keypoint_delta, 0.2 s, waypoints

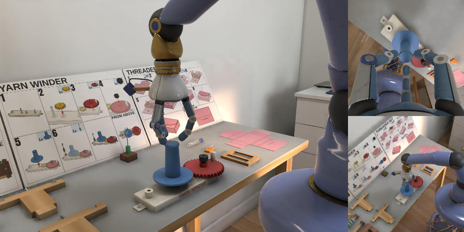R -17 229 661, 0 100 1, 53 -1 85, 40, tips 0 -28 145, 24 14 146, -23 14 146. Base. Camera 378, -1 26 96, 100 3 0

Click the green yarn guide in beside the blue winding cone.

R456483562521501485485501515t500497501i503502501m497502500 B500500500
